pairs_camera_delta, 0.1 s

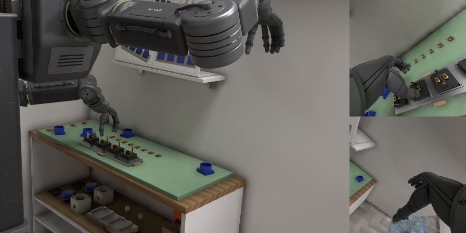R 208 -166 1020, -6 96 26, 68 -15 72, 81, tips 13 -10 103, 18 89 104, 3 90 105, -11 90 102, -24 88 86. L -243 54 1509, -6 96 27, -53 20 -82, 55, tips 12 -5 105, 20 -72 106, 5 -72 105, -8 -34 56, -18 -33 50. Base. Camera 550, 6 -96 -26

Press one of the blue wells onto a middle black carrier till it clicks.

R: position x=+0 y=+0 z=+0 | L: position x=-38 y=-18 z=+53 rotation rx=+0.3 ry=-5.3 rz=-1.4 grip=-4 thumb thumb_x=+0 thumb_y=-1 thumb_z=+1 index index_x=+0 index_y=+3 index_z=+0 middle middle_x=+0 middle_y=+3 middle_z=+0 ring ring_x=+0 ring_y=+0 ring_z=+0 little little_x=+1 little_y=+0 little_z=-1 | base forward=+0 left=+0 turn_left=+0.0
